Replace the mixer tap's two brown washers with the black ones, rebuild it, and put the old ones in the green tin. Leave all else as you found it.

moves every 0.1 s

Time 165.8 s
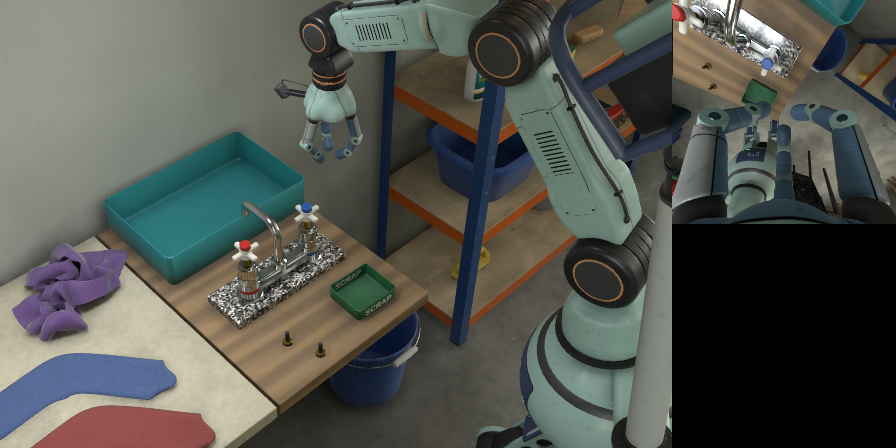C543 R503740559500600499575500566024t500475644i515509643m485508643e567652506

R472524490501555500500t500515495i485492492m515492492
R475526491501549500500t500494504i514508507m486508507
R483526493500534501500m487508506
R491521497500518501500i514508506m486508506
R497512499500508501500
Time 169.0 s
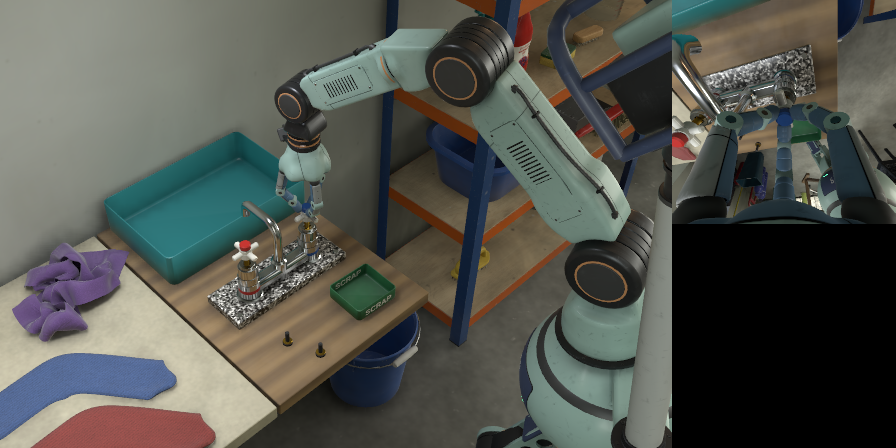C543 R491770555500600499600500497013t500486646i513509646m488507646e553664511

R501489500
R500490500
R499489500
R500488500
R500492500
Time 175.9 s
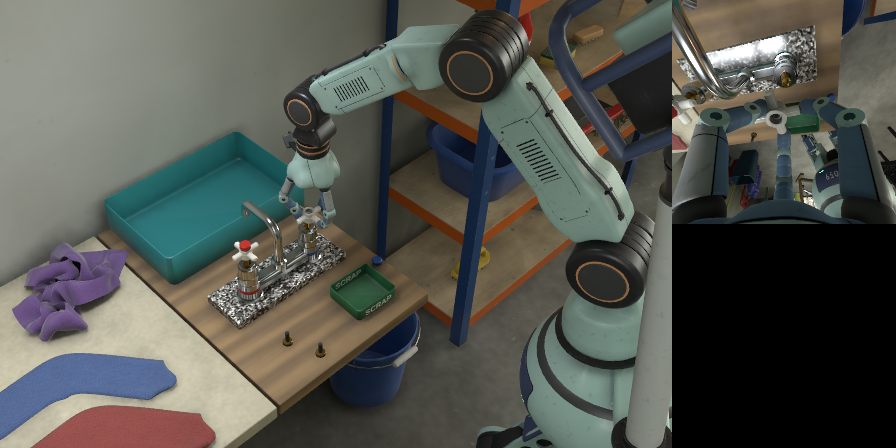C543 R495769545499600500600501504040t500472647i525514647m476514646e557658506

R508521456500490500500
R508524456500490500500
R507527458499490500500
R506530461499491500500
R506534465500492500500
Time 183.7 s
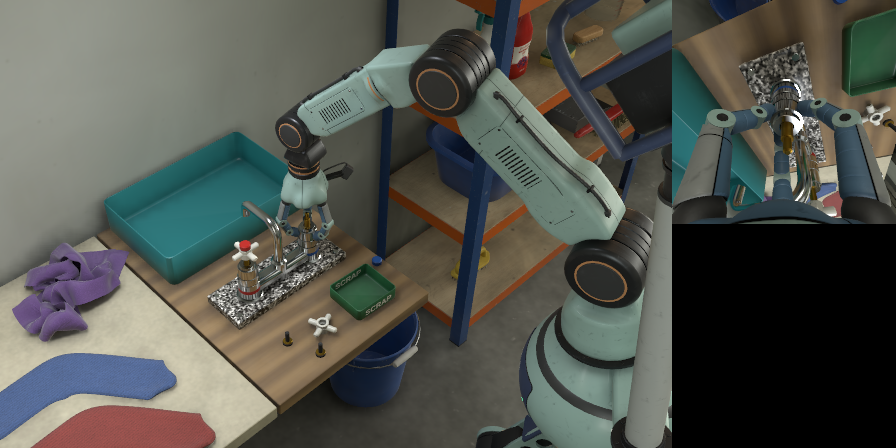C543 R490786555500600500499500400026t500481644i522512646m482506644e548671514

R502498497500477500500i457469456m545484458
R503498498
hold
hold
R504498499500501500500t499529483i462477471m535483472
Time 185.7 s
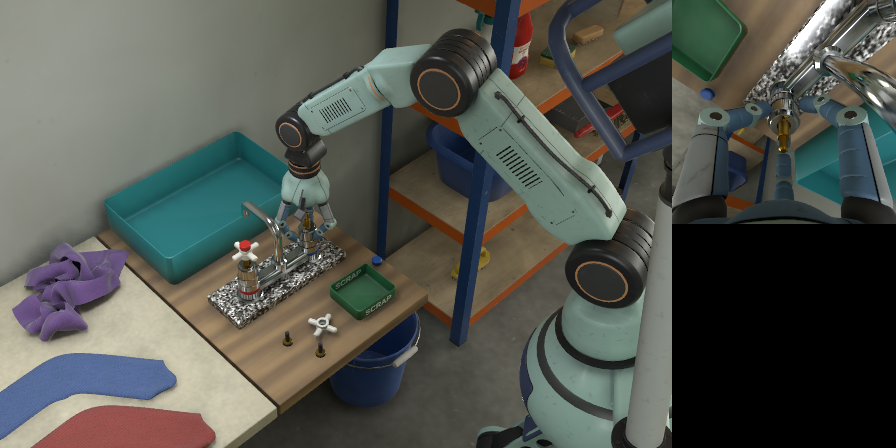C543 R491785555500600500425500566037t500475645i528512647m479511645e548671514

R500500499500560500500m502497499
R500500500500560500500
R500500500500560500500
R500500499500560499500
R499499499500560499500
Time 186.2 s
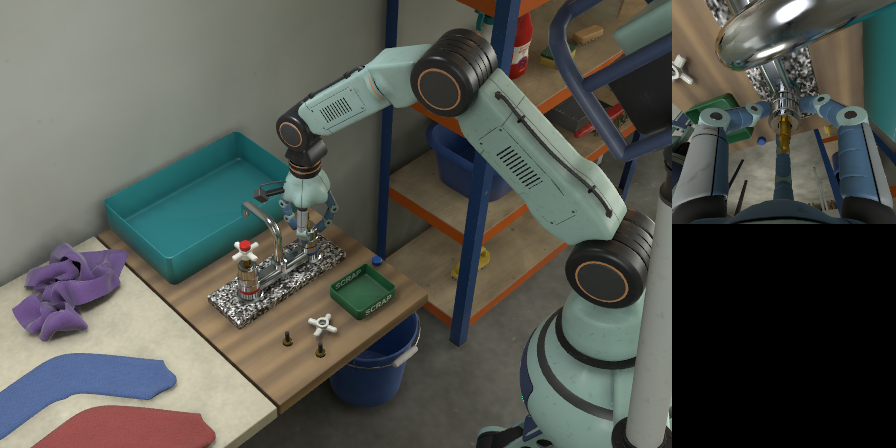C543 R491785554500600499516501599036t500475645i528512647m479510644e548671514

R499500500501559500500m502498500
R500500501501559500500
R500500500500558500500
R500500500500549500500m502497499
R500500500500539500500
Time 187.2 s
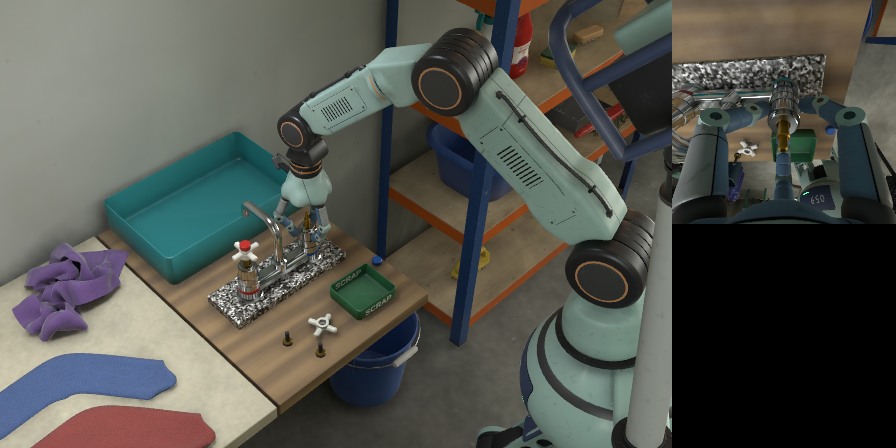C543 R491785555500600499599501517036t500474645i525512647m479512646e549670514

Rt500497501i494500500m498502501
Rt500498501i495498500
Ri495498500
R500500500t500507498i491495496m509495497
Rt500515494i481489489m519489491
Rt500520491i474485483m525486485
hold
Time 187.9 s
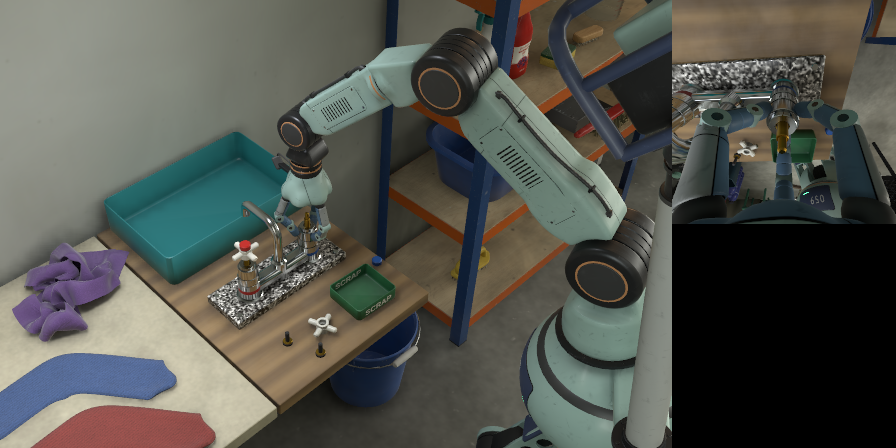C543 R491785555500600499599500517029t500476645i519511646m481511645e548670514

hold
R499499500500498500500i476486485
R499499500500486500500
R499499499500471500500t500516493
R499499499500456501500
R499499499500446501500
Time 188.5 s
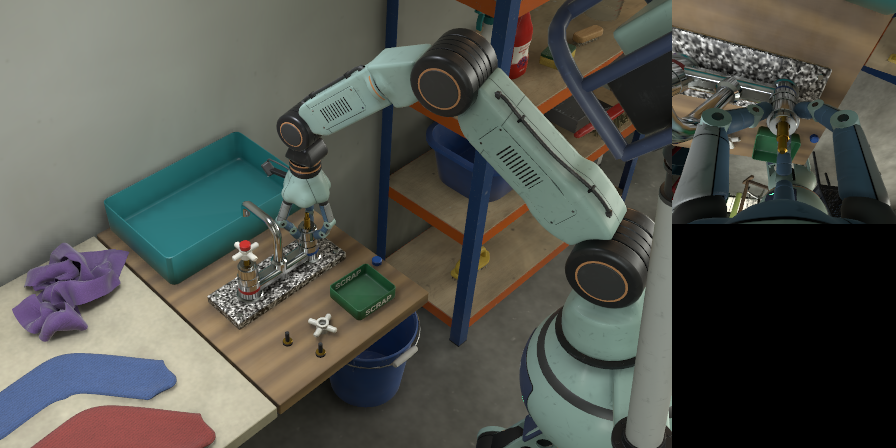C543 R491785555500600499585501553029t500477645i519511646m481511645e548671514

R499499499500441500500
R499499499500441500500
R499499499500441500500
R500499499499441500500
R500499499499441500500
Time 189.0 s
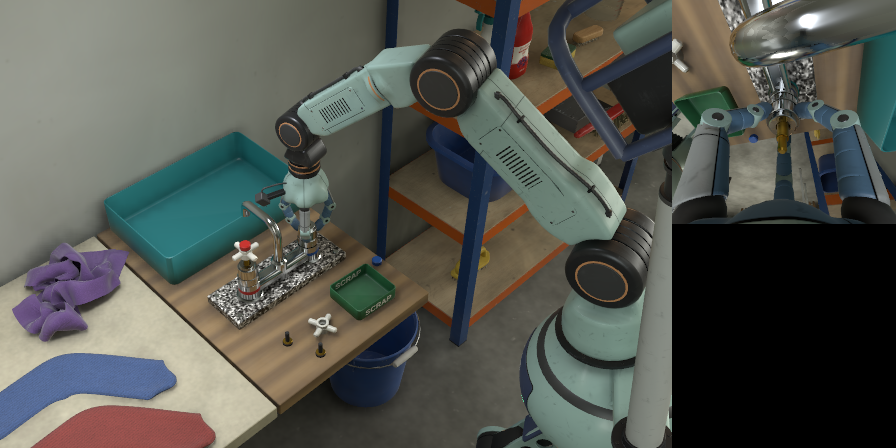C543 R491785555501600500492500600029t500477645i519511646m481511645e548671514

R500499499499441500500
R500499499500441500500
R501499499500440500500
R501499499499442500500
R501499499499442500500
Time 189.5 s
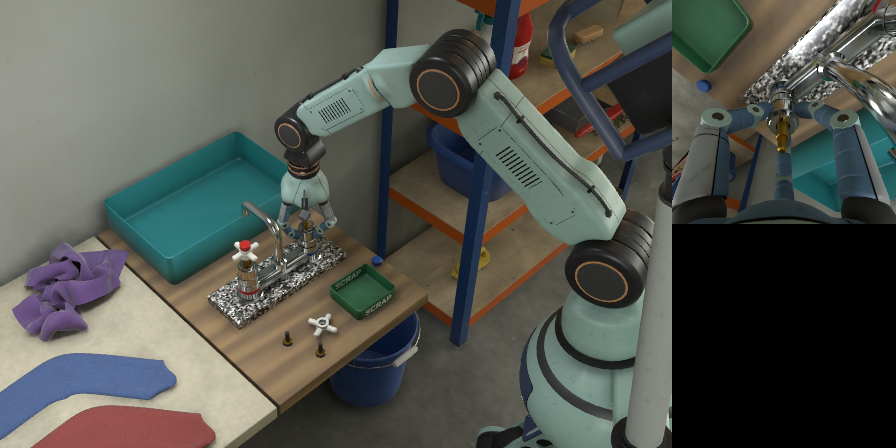C543 R490785555501600500412500548029t500477645i518511646m481511645e548671514

R501499500500441500500
R501499500500441500500
R501499500500442500500
R501499500499441500500
R501499500499442500500
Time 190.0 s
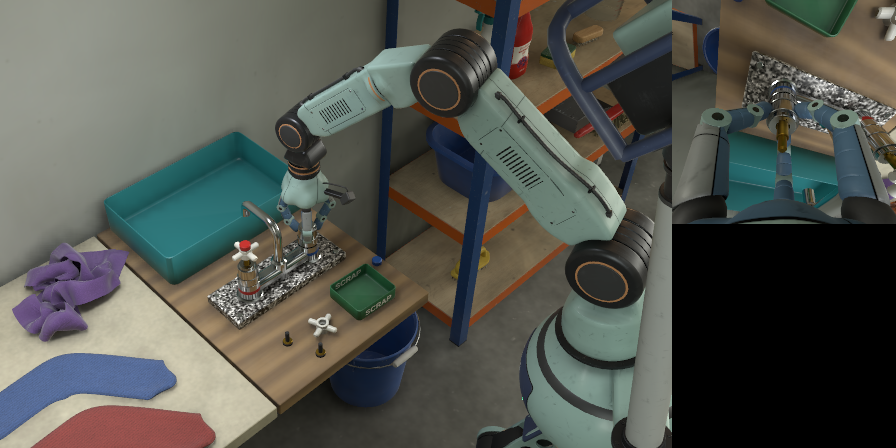C543 R490785554500600501417501445029t500477645i518511646m481511645e548670514

R501499501500440500500
R501499501500441500500
R500499501500443500500
R500499501500451500500
R500499501500462501500
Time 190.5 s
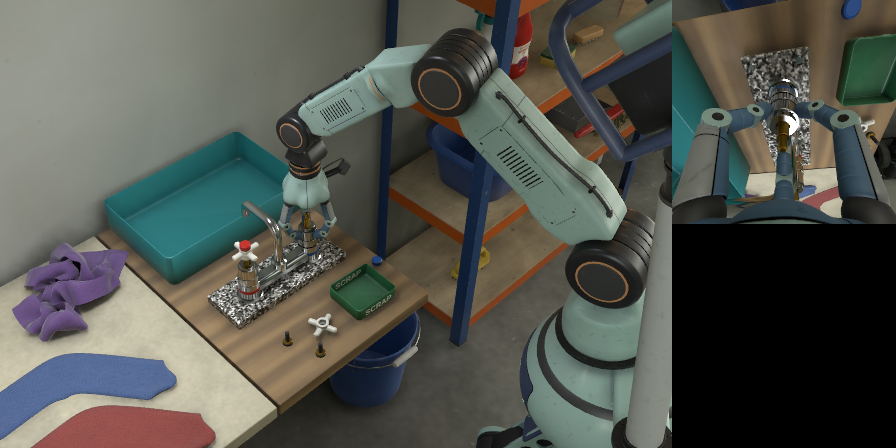C543 R491785554500600501517501401029t500477645i519511646m481511645e548670514

R500499501500478500500
hold
R499499501500499500500
hold
hold
R500499501500501500500t500512495i482488489m518491490
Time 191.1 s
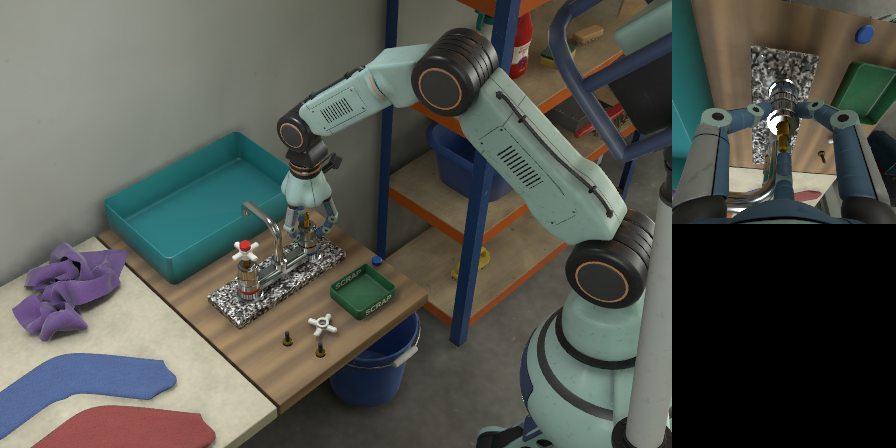C543 R491785554500600500536500407029t500477645i519511646m481511645e548670514

R500499501500503500500t500504498i494496497m507497497
R499499501500506500500t500499500i501501500m499500500
R499499501500511500500t500497500i502501500m498501500
R500500500500522500500i501501500m498500500
R500500500500534500500
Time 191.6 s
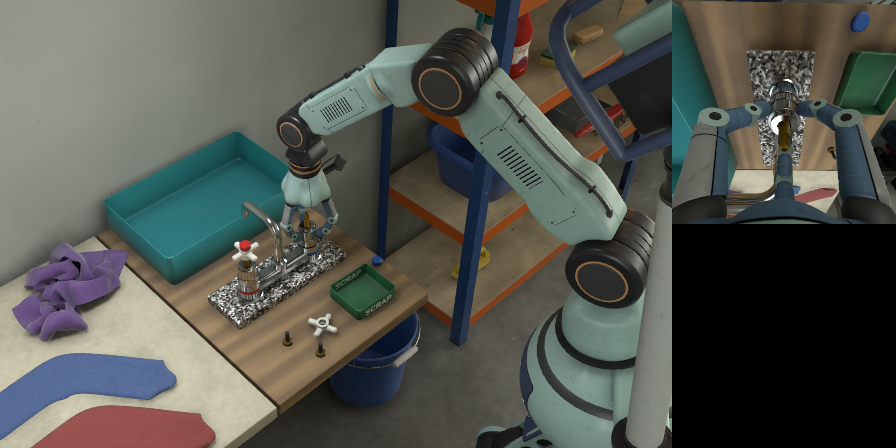C543 R491785555500600500518500402035t500474645i521513646m479514646e548670514

R500500500500546500500t500501500
R500500500500553500500
R500500500500556499500
R500500500500557499500
R500501500501557500500
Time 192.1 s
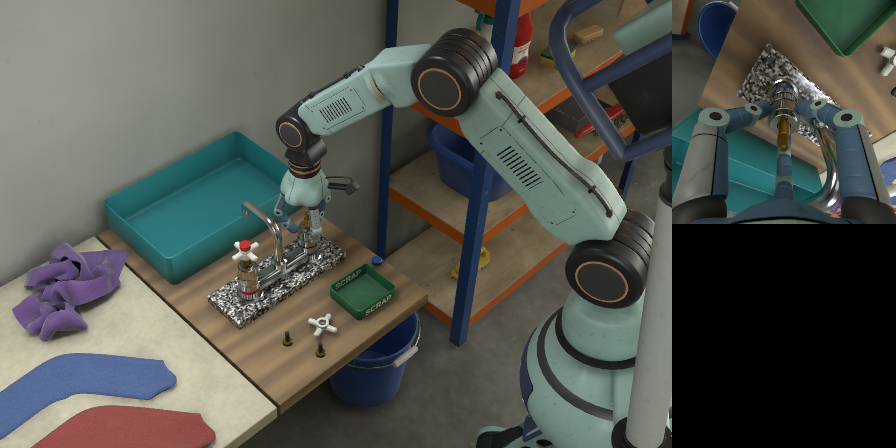C543 R491785555500600500429500429035t500475645i522513646m478513645e548670514

R500500500501557500500
R500500500500558500500
R500500500500558500500
R500500500500558500500
R500500500500557500500
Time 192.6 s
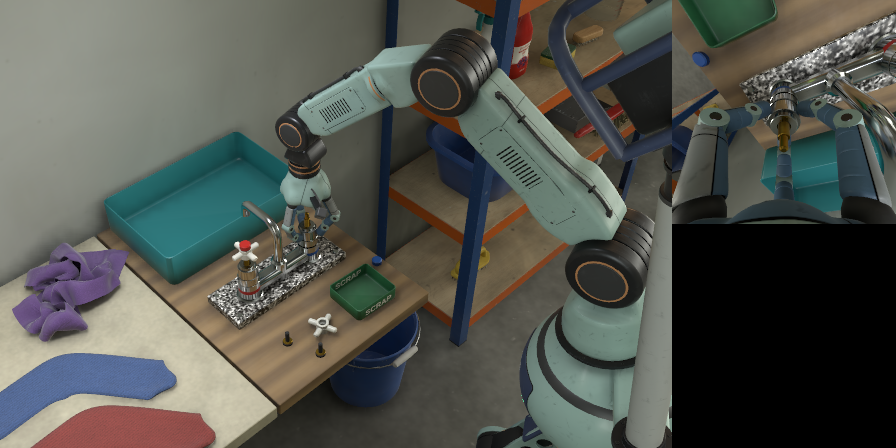C543 R491785555500600500404500528035t500475645i522513646m478513645e548670514

R500500500500557500500
R500500500500557500500
R500500500500556500500
R500500500500557500500
R500500500500557500500
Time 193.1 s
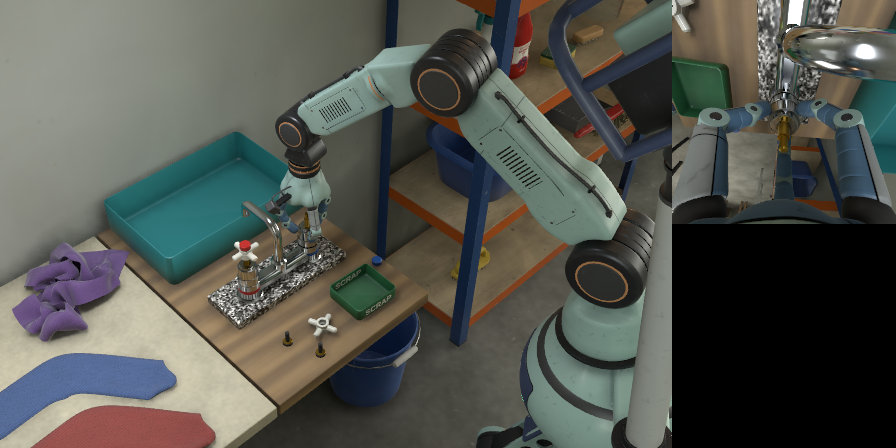C543 R491785555500600500478500598035t500475645i522513646m478513645e548671514

R500500500500557500500
R500500500500557500500
R500500500500558500500
R500500500500557499500
R500499500500555499500
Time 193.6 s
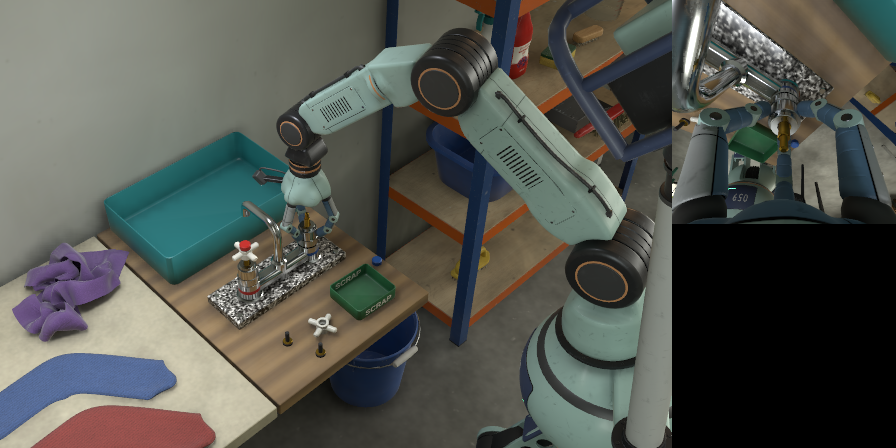C543 R491785555500600499575501566035t500475645i522513646m478513645e548671514

R500500500501547500500
R500500500501538500500
R500500500500522500500
hold
hold
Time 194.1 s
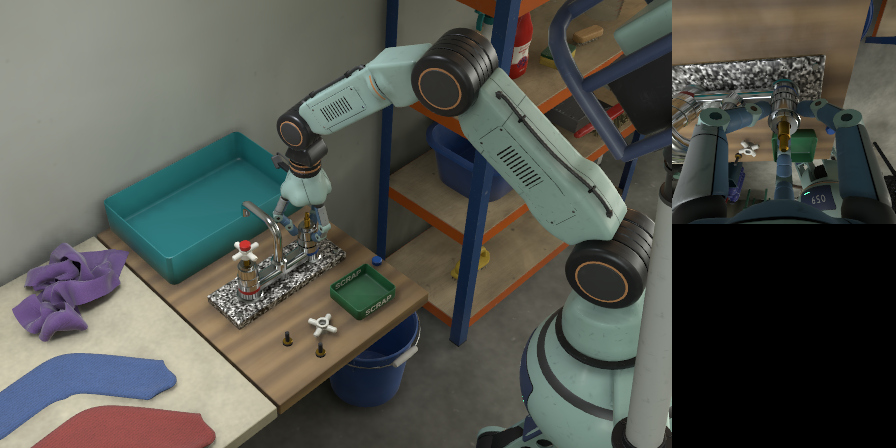C543 R491785555500600499599501516035t500475645i522513646m478513645e548670514

Rt500501502i497497500m498501501
hold
Rt500502501i497497500
Ri501500500
Rt500506498i492495497m507495498
Rt500510496i487492494m513492495
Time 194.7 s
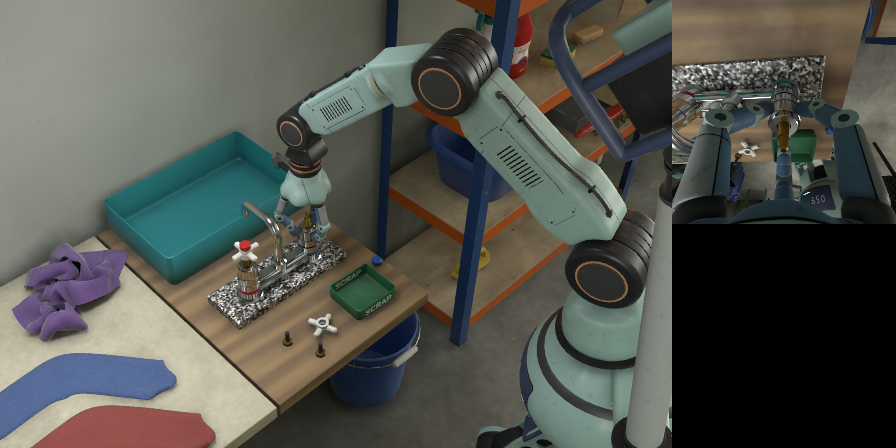C543 R491785555500600499599501516032t500477646i520512647m478512646e548670514

R500500500500498500500i487492494
R500500500500485500500t500511495i485491492m513493494
R500500500500470500500t500513494i483489490m515492492
R500499499500456500500t500514494i482488490m517492492
R500499499500447500500
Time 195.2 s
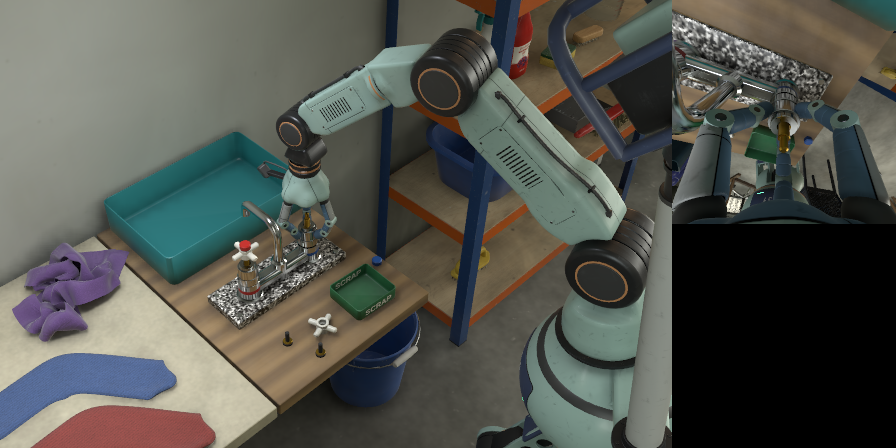C543 R491785555500600500578500562030t500478646i519512646m479511645e548670514

R500499500500443500500i481487489m518492491
R500499500499441500500t500516492i479486487m521490489
R500499500499441500500t500519491i476485485m523489488
R501499500500441501500i475484484m524488487
R501499500500441501500m524489487
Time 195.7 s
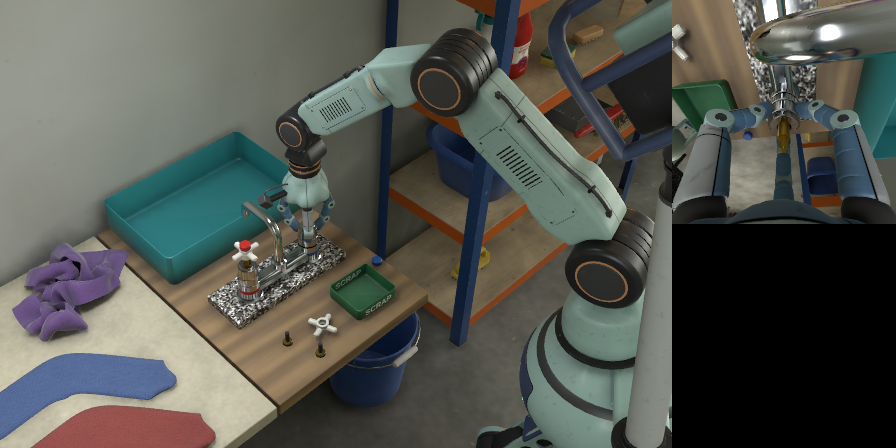C543 R491785555500600500481500598029t500478646i519512646m479511645e548670514

R500499500500442500500
R500499500500441500500
R500499500500441500500
R500499500500441500500
R500499500500441500500
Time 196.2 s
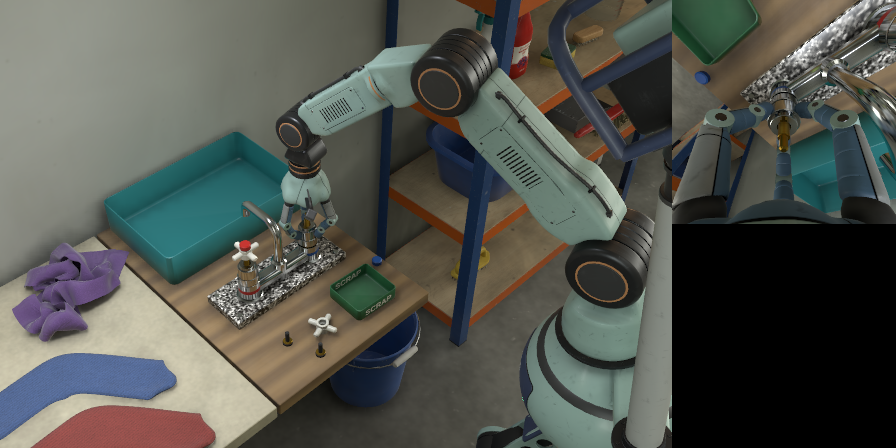C543 R491785555500600501404500528029t500478646i519511646m479511645e548670514

R500499500500441500500
R500499500500441500500
R500499500500442500500
R500499500500442500500
R500499500500441500500i475483484m524490487
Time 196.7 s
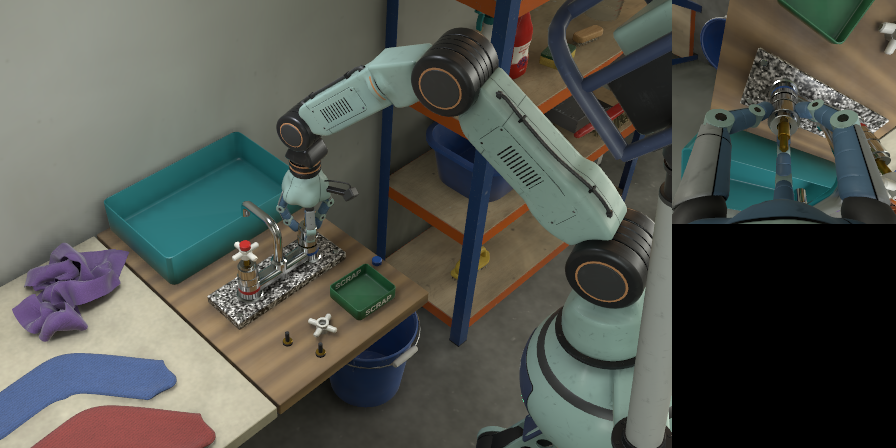C543 R491785555500600501431500428029t500478646i519511646m479511645e549670514

R500499500500441500500
R500499500500441500500
R500499500500443500500
R500499500500451500500
R500499500500461500500
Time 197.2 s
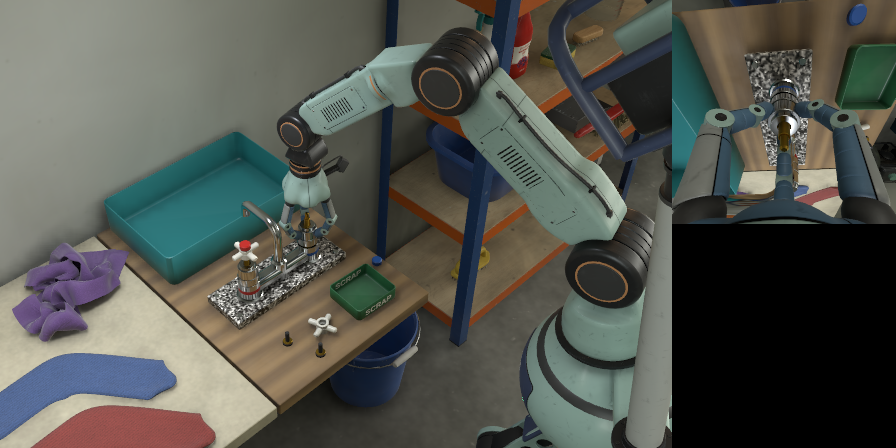C543 R491785555499600500523501403029t500478646i519511646m480512645e549670514

R500499500500478500500t500517492i478485486m521492489
R500499500500492500500t500513495i482487490m517495493
hold
Rt500513494
Rm517494492
Rt500515493i479486488m519492491
Rt500514494i481487489m517493492
R501499499t500513494
hold
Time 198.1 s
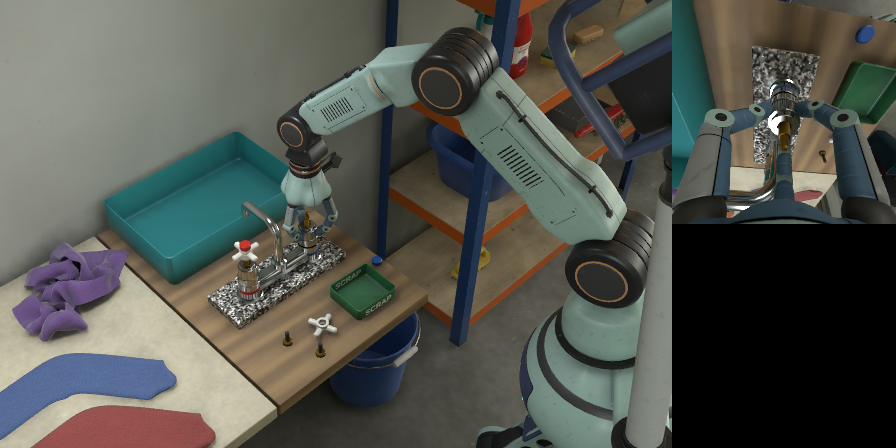C543 R491785555499600501535501406030t500477646i520511646m480512645e549670514

hold
R501499500500501500500t500511495i485490492m514495494
R501499500500502500500t500504499i495496498m505498499
R501499500500505500500t500499500i501501500m499500500
R501499500500511500500t500497500i503502500m497502500
R501500500500522500500t500496500i503502500m497502500
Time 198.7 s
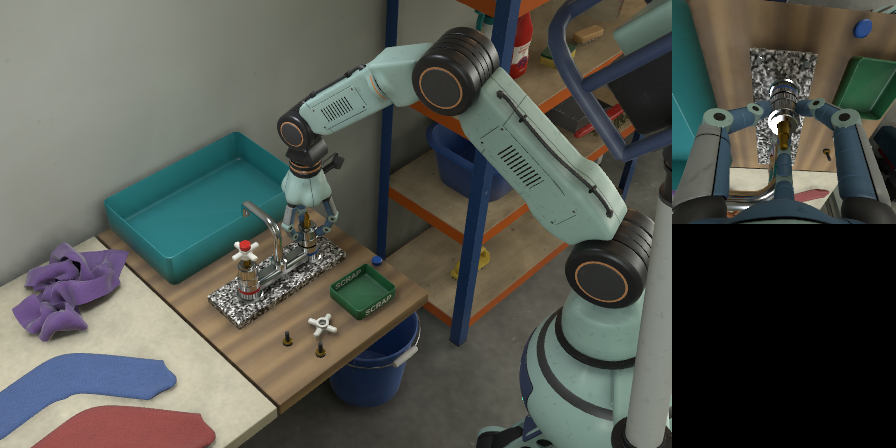C543 R491784555499600501530501405033t500475646i521511647m479513646e549670514

R500500500500534500500
R500500500500545500500i503502500
R500500500500553499500t500499500m499500500
R500500500500556499500t500499500m499500500
R499500500500557500500t500499500i501501500m499500500
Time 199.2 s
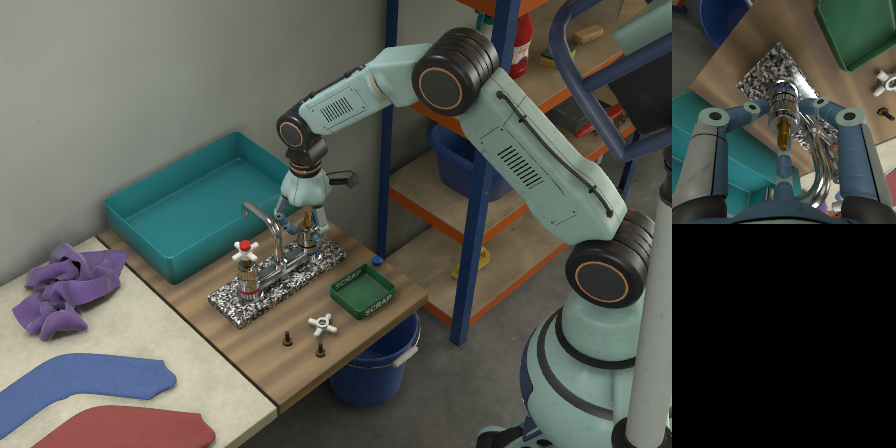C543 R491784555500600501446501416041t500472646i525514647m476514646e549670514

R500500500500557500500t500499500
R500500500500557500500m499500500
R500500500500557500500
R500500500500557500500
R500500500500557500500
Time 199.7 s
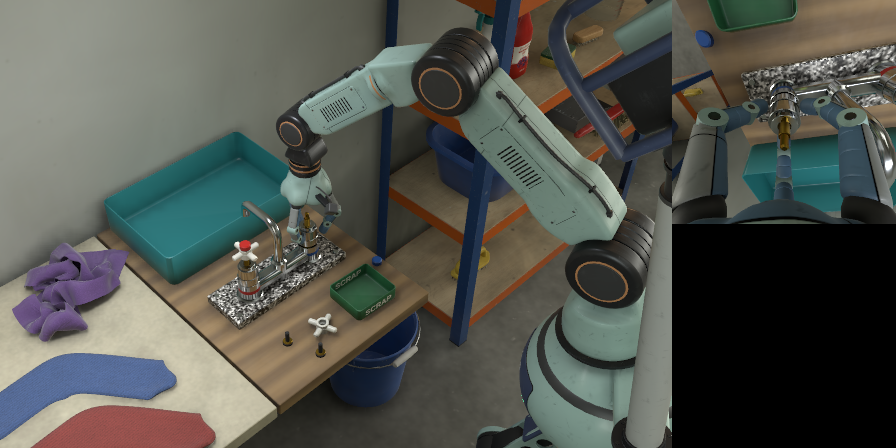C543 R491784555500600500400500507042t500471646i526514647m475514646e549670514

R500500500500558500500
R500500500500557499500
R500500500500557499500
R500500500500558500500
R500500500501558500500
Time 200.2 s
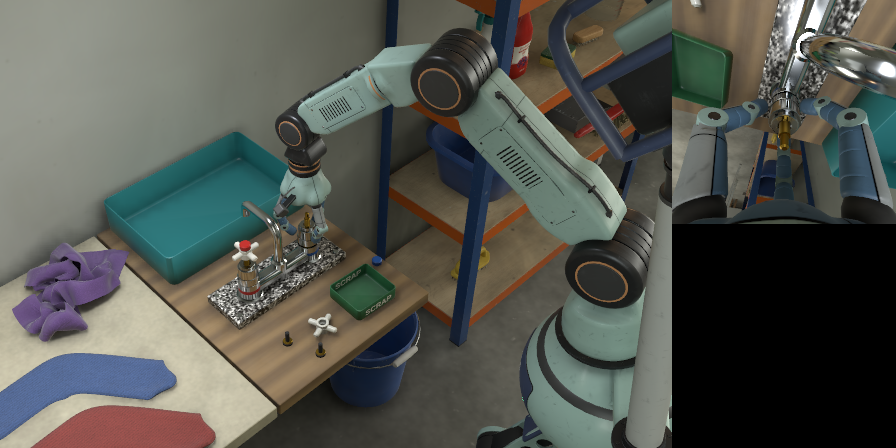C543 R491784555501600499459501591042t500471646i526515647m475514646e548670514

R500500500501557500500
R500500500500557500500
R500500500500558500500
R500500500500557500500
R500500500500556500500
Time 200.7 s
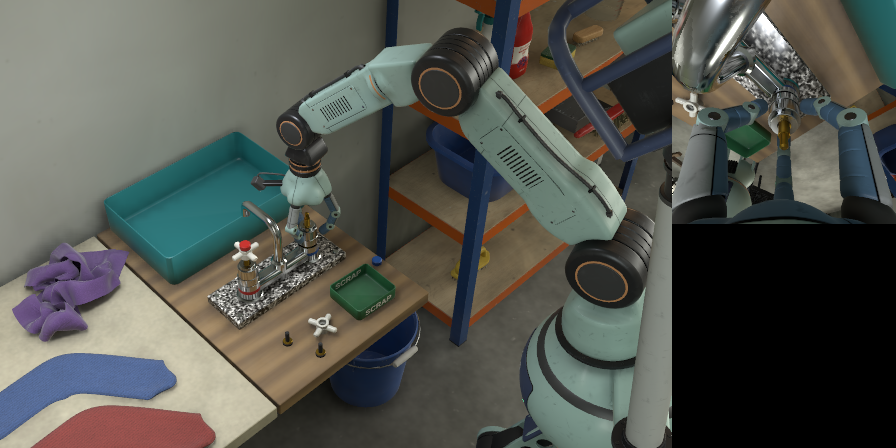C543 R491784555500600499559501580042t500471646i526515647m475514646e549670514

R500500500500555500500
R500500500500548500500
R500500500500537500500
R500500500500521499500
hold
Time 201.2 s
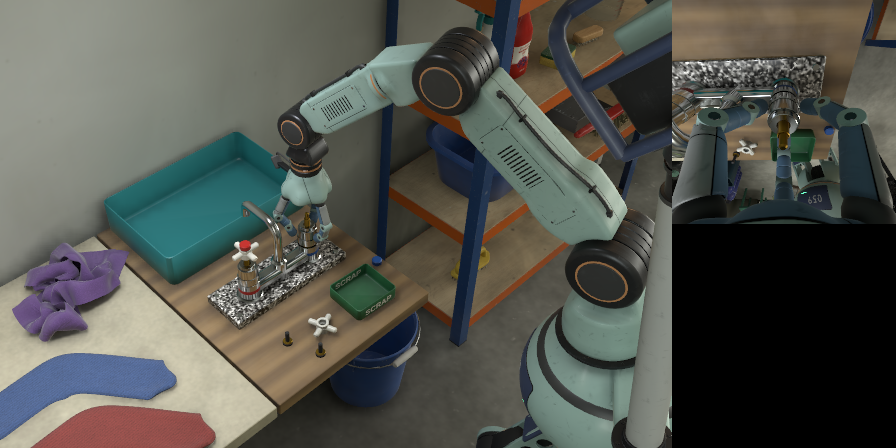C543 R491784555500600499599501517042t500471646i526515647m475514646e549670514

R500500500501501500500
hold
hold
Rt500505500i495498500m503498500
hold
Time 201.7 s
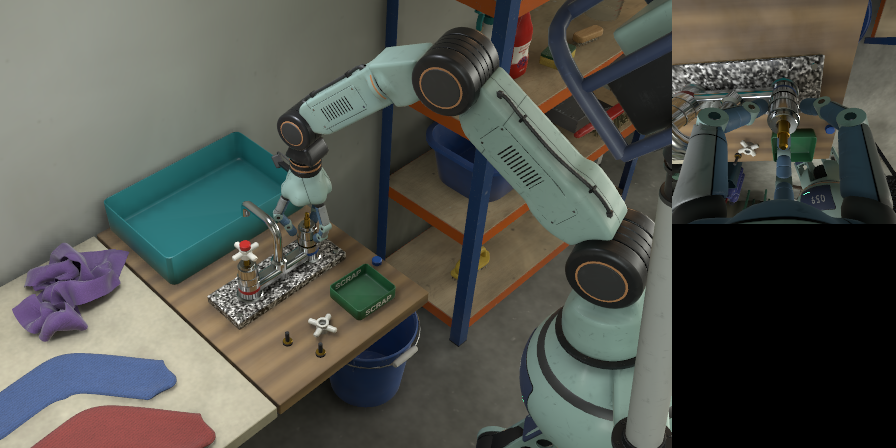C543 R491784555500600500599500516041t500472646i525514647m475514646e549670514

Rt500505500i496498500m503498500
Rt500499500i496497500m503498501
Rt500499500i496497500m503498501
Ri500499500m504498500
Rm505497500
Rt500509497i489494495m510495495
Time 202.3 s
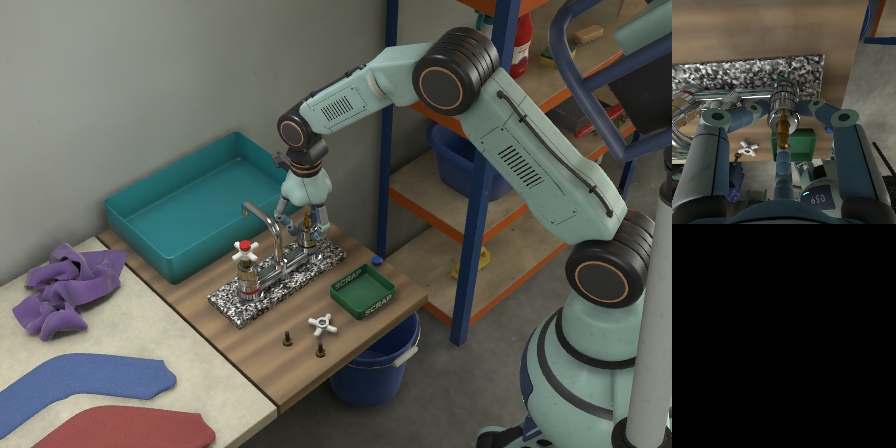C543 R491784555500600500599500516032t500474647i521511647m481511647e549670514

Rt500515494i480489490m517491491
hold
R500500500500498500500t500515494i479489489m518490490
R500499500500485500500
R500499500499470500500m519490490
R500499500499456500500
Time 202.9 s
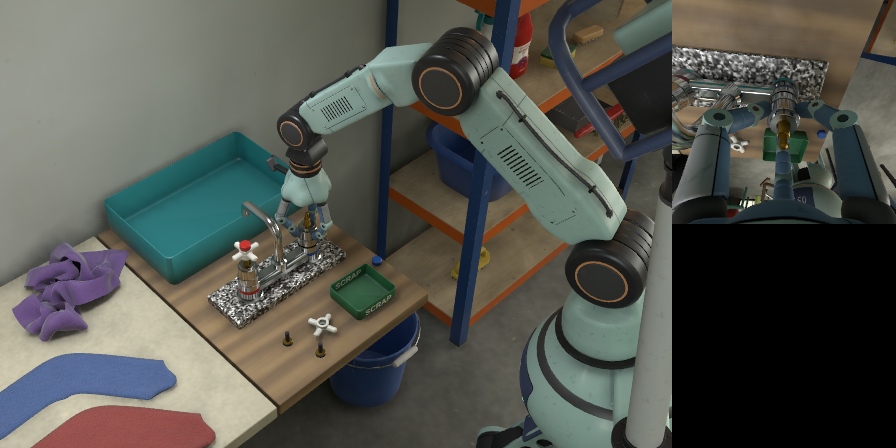C543 R491784555500600500593500538029t500476646i519512646m480509646e549670514

R500499500500447500500
R500499500500442500500t500515493i480486488m521491488
R500499500500441500500t500517492i477484486m524490486
R500499499499441500500t500519491i475483484m526489484
R500499499499441500500t500520491i474482483m527489484
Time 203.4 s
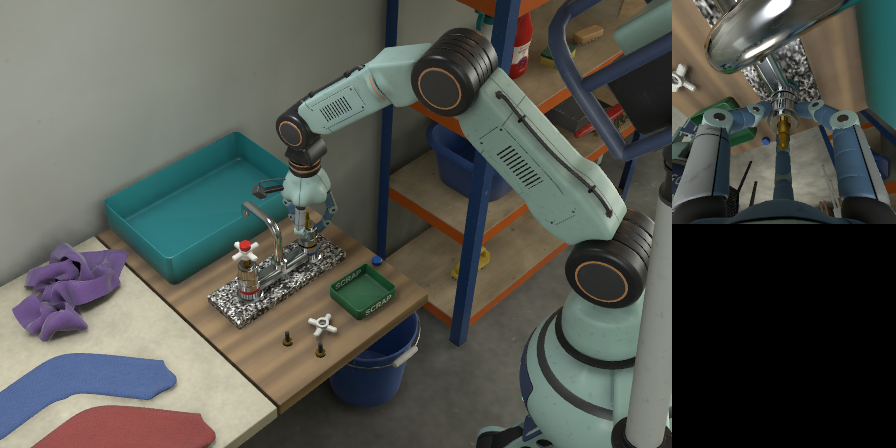C543 R491784555501600500513500599029t500476646i519512646m481510646e548670514

R500499499499442500500
R500499499500442500500
R500499499500441500500
R500499499499441500500
R500499499499441500500
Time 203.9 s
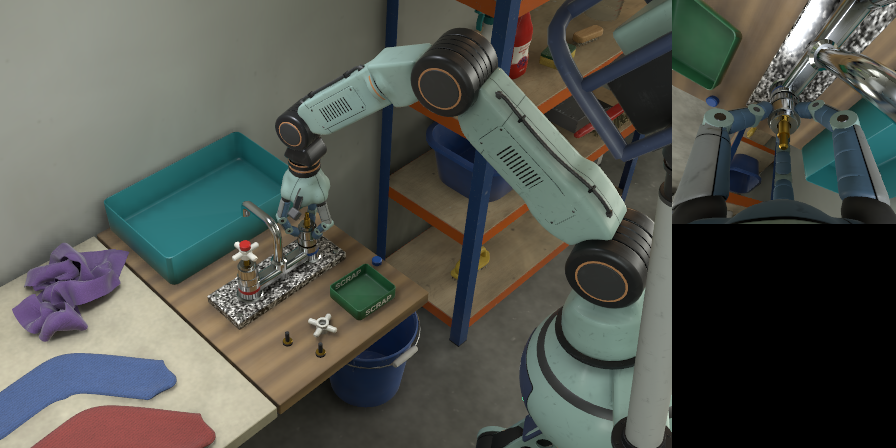C543 R491784555501600500419500558029t500477646i519512646m481510646e548670514

R501499499500441500500t500519491m528489484
R501499499500441500500
R501499499500441500500
R501499499500441500500
R501499499500442500500
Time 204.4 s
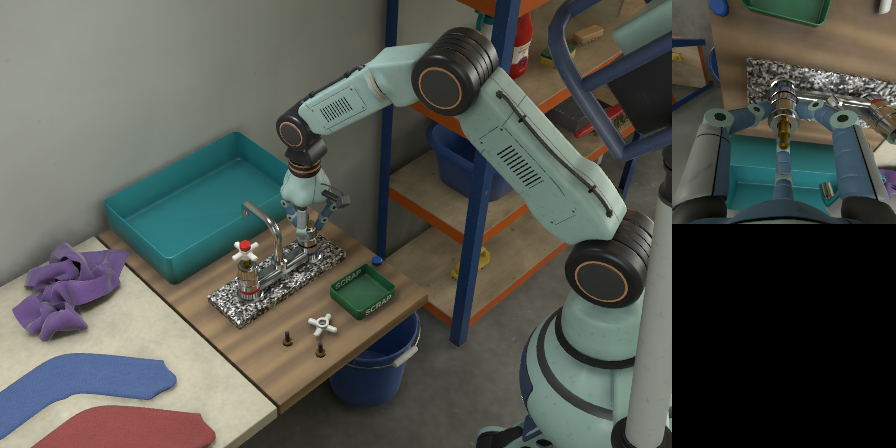C543 R491784555500600501411500454029t500477646i519512646m481510646e549670514

R501499499500441499500i474481482m529490483
R501499500500441499500
R501499500500441500500
R502499500500443500500i475481483
R502499500500451500500
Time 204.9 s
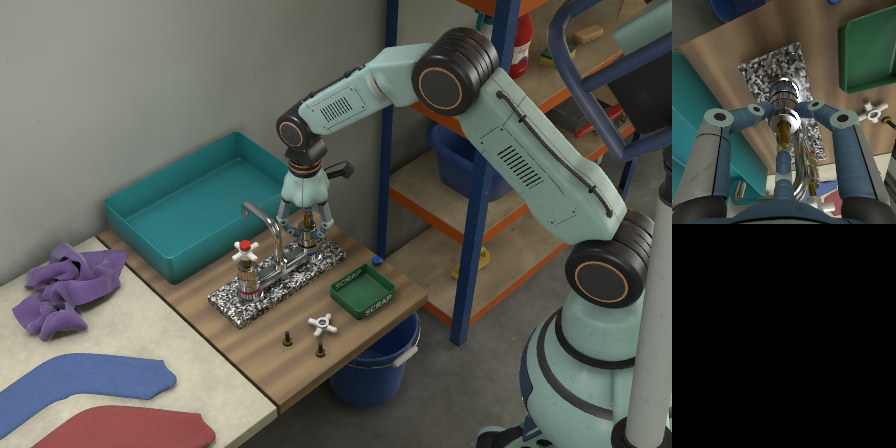C543 R491784555500600501500501400029t500477646i519512646m481510646e549670514

R501499500500462500500
R501497500500478500500m527490484
R501495500
R501495500500499500500
Rt500517492i475484485m524491487
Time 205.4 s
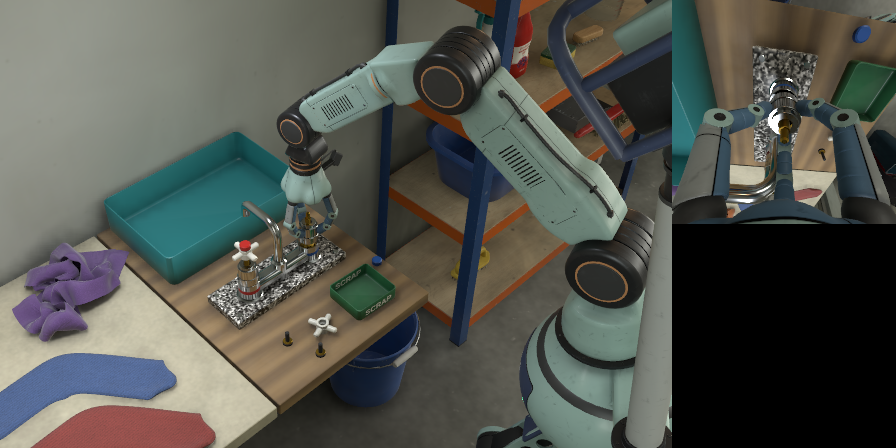C543 R491783555499600501535501406029t500477646i521511647m483511645e549669513

Rt500519491i472483482m526490485
Rt500517492i474485484m523491487
R500498500t500518492i473484484m524490487
R500493500t500516493i475485486m522492489
R500485500t500514494i477486487m520493490
